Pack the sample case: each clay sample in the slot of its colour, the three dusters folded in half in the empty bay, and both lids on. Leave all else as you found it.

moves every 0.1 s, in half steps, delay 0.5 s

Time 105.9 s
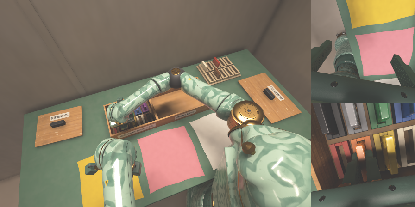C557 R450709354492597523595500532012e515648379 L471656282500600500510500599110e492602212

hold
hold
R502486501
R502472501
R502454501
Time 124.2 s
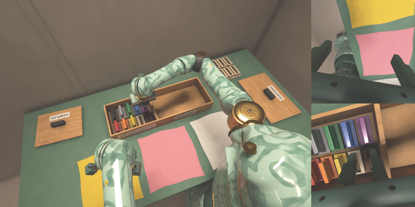C557 R478689374491597524595500533026e542642397 L472656281500600500510500599110e492602212

R598500556
R598500556
R597500557e614496468
R597500557e607504460
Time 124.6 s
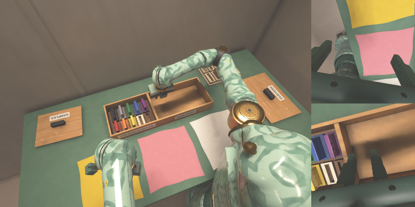C557 R498689385492597524595500533026e565641402 L472656281500600500510500599110e492602212

R595500556498500499500e599508454
R597498554e593510449
R597500554e582516447
R595500556e572520447
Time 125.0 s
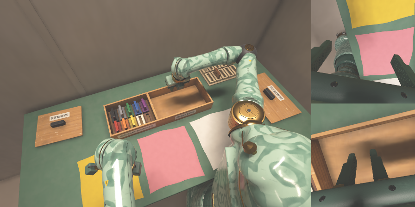C557 R519689398492597524595500533026e591638400 L472656281500600500510500599110e492602212

R595500556e561524448
R595500556e553524449
R595500556e541526455
R594500555e537524457
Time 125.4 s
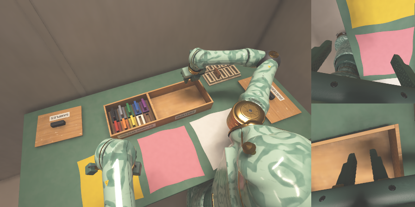C557 R539689410492597523594500533026e613640390 L472656281500600500510500599110e492602212

R594500555e525526466
R589500551e516526475
R577502545
R555516533
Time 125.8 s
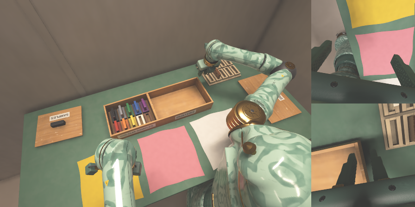C557 R559689422492597523594500533026e627645379 L472656281500600500510500599110e492602212

R536528522
R517530510
R505522504e497522498
R500512500500500500500
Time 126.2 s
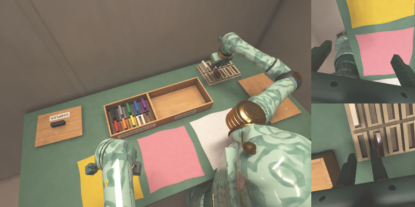C557 R578690434492597523594500533026e633651372 L472656281500600500510500599110e492602212

hold
hold
hold
hold
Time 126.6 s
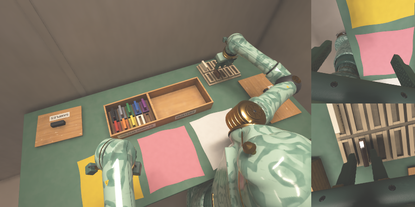C557 R584695438492597524595500533026e634655369 L472656282500600500510500599110e492602212

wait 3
R499508502
R499518502
R500528500
R502534501
R500536500
R500534500e497524498
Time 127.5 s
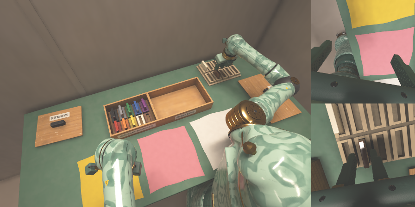C557 R584696438492597524595500533026e633657369 L472656281500600500510500599110e492602212

R500526500e494520498
R501518498e497514498
R501508498e498508499 Le498502499
R501502498500500500500e497506500
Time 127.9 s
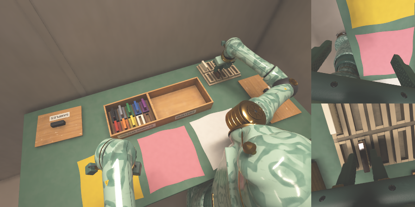C557 R584702438492597524595500533026e633660369 L472656281500600500511500599110e492602212

Re500500500
R500500500
hold
hold
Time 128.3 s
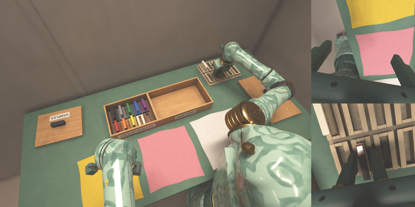C557 R584708438492597524595500532026e632663368 L472656282500600500511500599110e492602212

hold
R501500498500500500497
hold
R500498500500500500497
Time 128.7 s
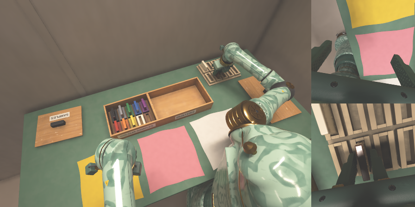C557 R584708438492597524595500532026e632664368 L472656282500600500511500599110e492602212

R500498500
R500498500500500500497
R501500498
R501500498500500500497
hold
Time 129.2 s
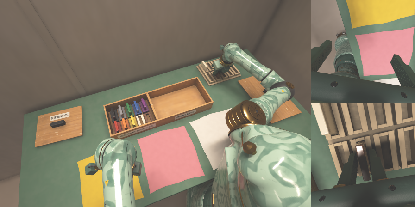C557 R584708438492597524595500532023e632664368 L472656281500600500511500599110e492602212

R500498500500500500497
hold
R500498500500500500497
hold
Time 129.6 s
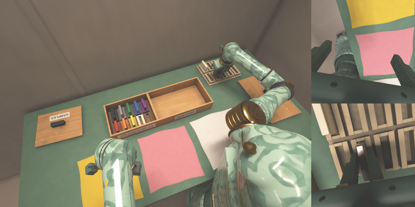C557 R584708438492597523595500532017e632664368 L472656281500600500511500599110e492602212

hold
R500500500500500500507
hold
hold
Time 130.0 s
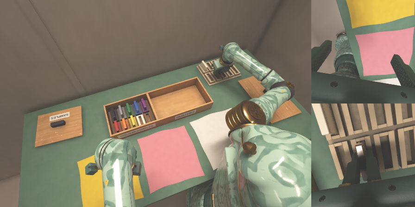C557 R584708438492597523595500532012e632664368 L472656282500600500510500599110e492602212

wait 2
R501490498
R501478498
R501462498e502482504
R502450501
R502436501
R497426498e506450509
R479422484e502450511
R457430471e496450515
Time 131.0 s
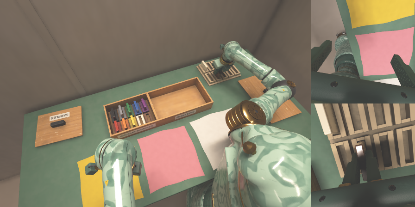C557 R584705438492597523595500532012e632662368 L472656282500600500510500599110e492602212

R433456453e494454515
R417482441e488464519
R411496436e481470526
R409500435e473470532
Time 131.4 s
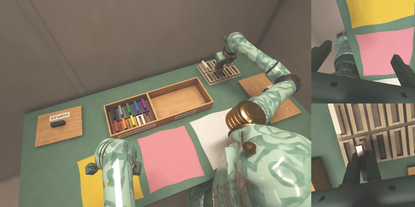C557 R584691438492597524595500532012e633654370 L472656282500600500511500599110e492602212

R407500434e467468538
R407498434e454472545
R408498436500500503500e447476548
R408500436e437476551
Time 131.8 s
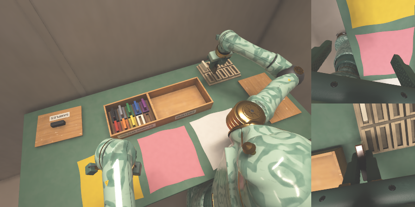C557 R569684427493597524595499532012e632645373 L472656281500600500510500599110e492602212

R409500435e425482554
R409498435e412488554
R406498435e401494553
R406498435e391502549
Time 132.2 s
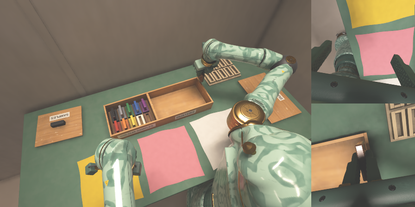C557 R549683413493597523595499532012e625638381 L472656281500600500510500599110e492602212

R408498436e380512540
R409498435e376526532
R409498435
R408498436
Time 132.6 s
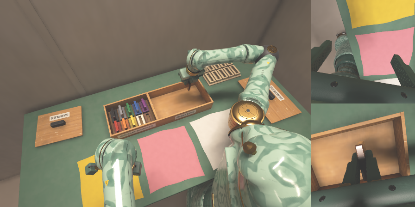C557 R530684399492597524595500532012e609634393 L472656282500600500511500599110e492602212

R408498436502500501500
R409500435
R411506436e385522477
R420518443500500503500e403508473
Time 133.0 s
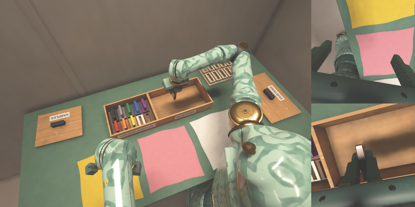C557 R510684386492597523595500532012e584636401 L472656282500600500511500599110e492602212

R445540459e441514479
R473562480
R492562494
R501554498
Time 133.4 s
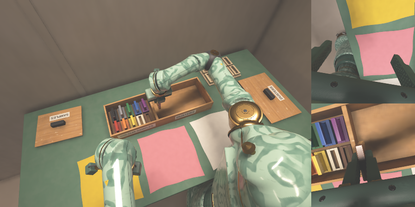C557 R491684372493597523595499532012e556645401 L471656282500600500511500599110e492602212

R502540501
R502528501
hold
R503502500
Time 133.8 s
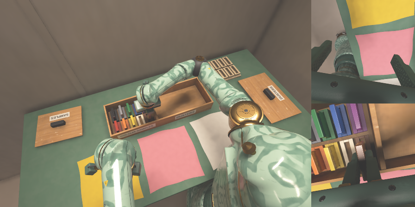C557 R481694364492597524595500532012e541649396 L471656281500600500511500599110e492602212

hold
hold
hold
R502502501
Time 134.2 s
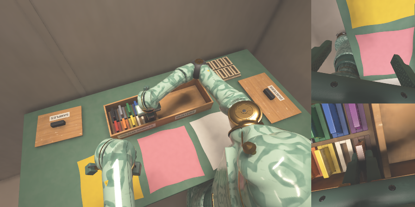C557 R481702364492597523595500532012e542653396 L471656281500600500510500599110e492602212

R502504501
R500506503
R499506502
R500508500
R501510498
R503512500
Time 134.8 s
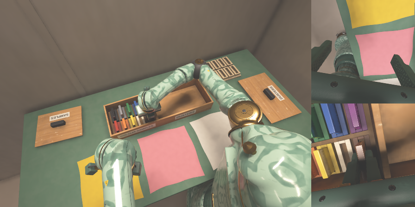C557 R481702365492597523595500532012e542653396 L472656281500600500510500599110e492602212

R503512500
R501512498
R500512500
R500512500
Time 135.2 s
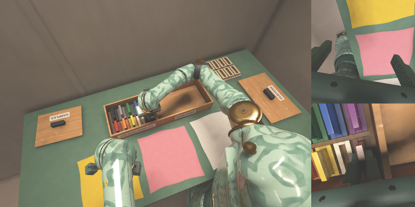C557 R481704365492597523595500532012e542654396 L472656281500600500510500599110e492602212

R501508498
R501504498
hold
hold
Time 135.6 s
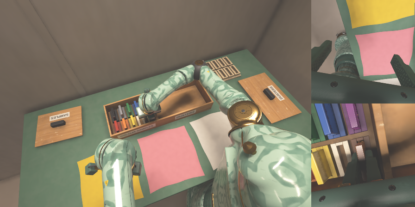C557 R481707365492597524595500532012e543655396 L472656282500600500511500599110e492602212

hold
hold
hold
R503498500
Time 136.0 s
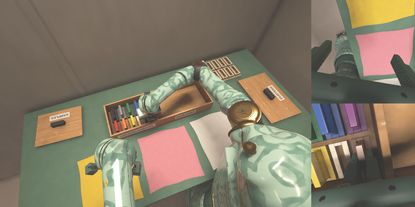C557 R481709365492597524595500532012e543656396 L472656281500600500510500599110e492602212

hold
hold
hold
R501498498500500500510
R501498498500500500507
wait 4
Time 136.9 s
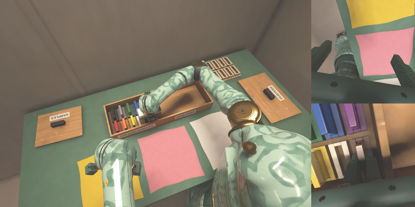C557 R481709365492597524595500532012e543656396 L471656281500600500510500599110e492602212

R500486500
R502470501
R502452501
R503440502
R510428510
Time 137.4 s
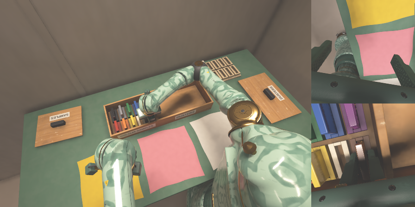C557 R481709365492597524595500532019e543656396 L472656281500600500510500599110e492602212

R523426522
R547450547
R569480569
R580496580
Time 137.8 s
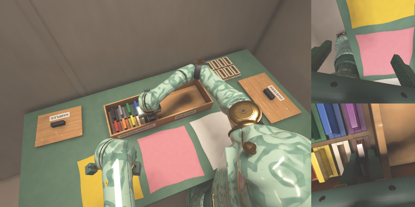C557 R481703365492597523595500532019e543654396 L472656281500600500510500599110e492602212

R580500580500500497507
R580500580
R580500580
R582498581
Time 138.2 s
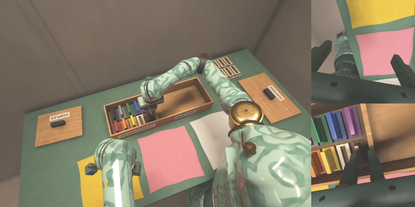C557 R486690370491597523595501532019e549647399 L471656281500600500511500599110e492602212

R580500580
R580500580e596478472
R580498580e585488469
R580498580e577492467
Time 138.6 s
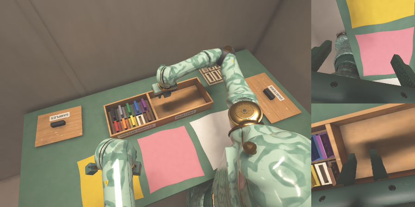C557 R502690387492597523595500532026e573640403 L472656281500600500510500599110e492602212

R580500580e567494467
R579500579e558502469
R579498579e549506471
R580498580e541510475
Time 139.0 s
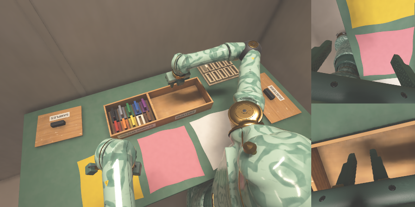C557 R519690404492597523595500532026e595632398 L472656281500600500510500599110e492602212

R580500580498500499500e533512479
R579500579e525514484
R577500577e516514489
R573500572e509514494
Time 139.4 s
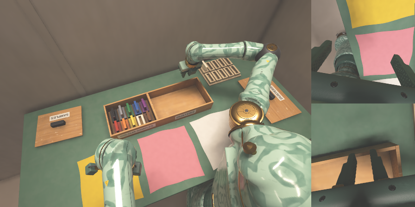C557 R535690422492597524595500532026e610632391 L472656281500600500510500599110e492602212

R565502563e504516498
R547514547
R529528531
R514530515
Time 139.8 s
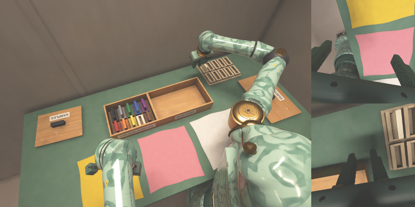C557 R552690439492597523595501533026e617634387 L472656281500600500510500599110e492602212

R504524505
hold
hold
R501500498
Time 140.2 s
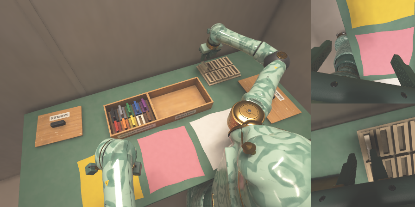C557 R566691452492597523595501532026e619638386 L472656282500600500511500599110e492602212

hold
hold
R500508500
R500518500
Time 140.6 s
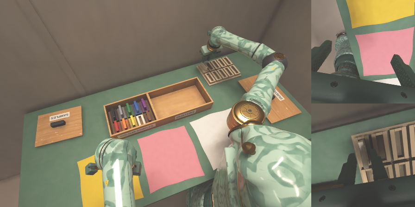C557 R567696455492597523595500532026e618639387 L472656281500600500510500599110e492602212

R498526499
R500532497e499518502
R500534497
R501534498
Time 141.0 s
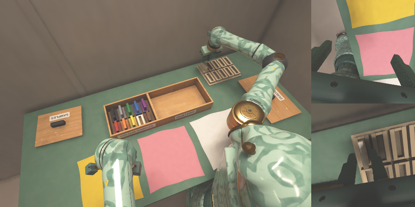C557 R567696454492597523595500532026e619639386 L472656282500600500510500599110e492602212

R501528498
R500518500
R500508500
hold
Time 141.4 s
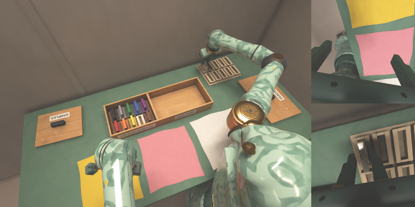C557 R567702454492597523595500532026e618641387 L472656281500600500511500599110e492602212

hold
hold
R501498498500500500497
hold
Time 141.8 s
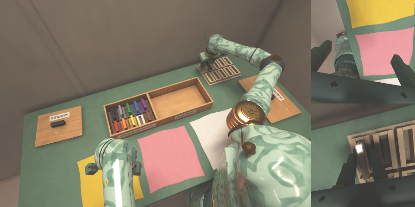C557 R567708454492597523595500532026e618644387 L472656282500600500511500599110e492602212

R500500500500500500497
R500500500500500500497
R500498500502500501497
R501498498502500501497
R503498500500500500497
R502500501500500500497
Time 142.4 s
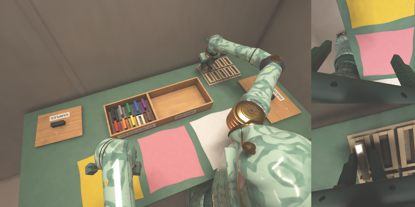C557 R567708454492597523595500532023e618644387 L472656281500600500510500599110e492602212

R500500500500500500497
R501500498500500500497
R501498498500500500497
hold
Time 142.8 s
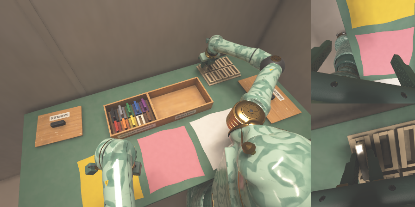C557 R567708454492597524595500532017e618644387 L472656282500600500511500599110e492602212

R500498500500500500497
hold
hold
R501490498
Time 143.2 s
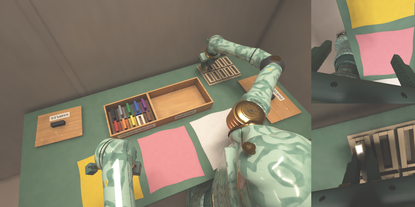C557 R567708454492597524595500532012e618644387 L472656282500600500510500599110e492602212

R501478498
R500464500
R500452500e504490498
R503438500e505486496
R500428497e501476498
R485424484e498470499
